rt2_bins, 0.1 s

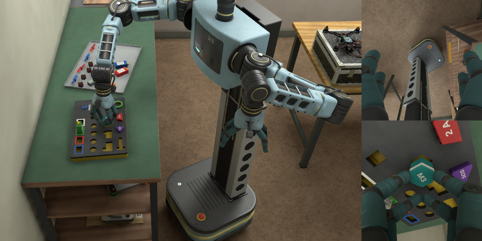R 514 -124 916, 12 10 -99, -63 77 0, 26, tips 19 -21 131, 19 22 131, -19 8 127, -19 -8 127. L 235 422 1173, 0 0 -100, 80 -60 0, 112, tips 19 66 131, 19 -66 131, -19 -66 131, -19 66 131. Base. Camera 821 1028 2046, -36 -62 -70, -88 48 3

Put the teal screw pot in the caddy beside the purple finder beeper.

0 128 128 126 128 128 128 228 128 128 128 128 128 128 128 128 128 128 128 128 128 128 128 128 128 128 0 128 128 128 128 128 128 128 128 128 128 128 128 128 128 128
